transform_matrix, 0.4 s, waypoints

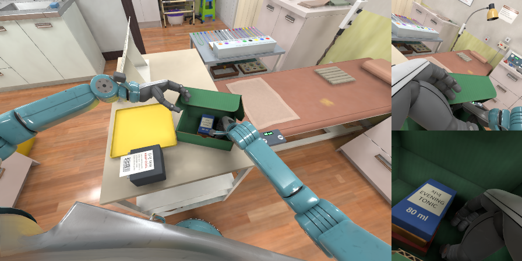R 534 -5 19, 7 33 -94, 100 -5 6, 36, tips 16 24 124, 21 74 125, 5 76 125. L 482 132 226, -22 -91 -36, -97 22 6, 55, tips 15 -10 125, 21 -82 125, 4 -78 125. Base. Head 12 54. Camera 146 15 553, 57 12 -81, 21 -98 0
right matrix: 0.031 0.997 0.075 0.534 0.943 -0.054 0.329 -0.005 0.331 0.060 -0.942 0.019; gripper: 0.036; thumb: 0.016 0.024 0.124; index: 0.021 0.074 0.125; middle: 0.005 0.076 0.125
left matrix: -0.023 -0.974 -0.224 0.482 -0.359 0.217 -0.908 0.132 0.933 0.059 -0.355 0.226; gripper: 0.055; thumb: 0.015 -0.010 0.125; index: 0.021 -0.082 0.125; middle: 0.004 -0.078 0.125
base: 0.000 0.000 0.000
head: 0.208 0.944

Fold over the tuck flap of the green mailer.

right matrix: 0.044 0.998 0.045 0.527 0.944 -0.056 0.325 -0.009 0.327 0.028 -0.945 0.032; gripper: 0.046; thumb: 0.015 0.014 0.125; index: 0.021 0.075 0.125; middle: 0.004 0.074 0.126
left matrix: -0.018 -0.974 -0.225 0.536 -0.357 0.216 -0.909 0.148 0.934 0.064 -0.351 0.265; gripper: 0.037; thumb: 0.015 -0.022 0.123; index: 0.021 -0.073 0.124; middle: 0.004 -0.072 0.124
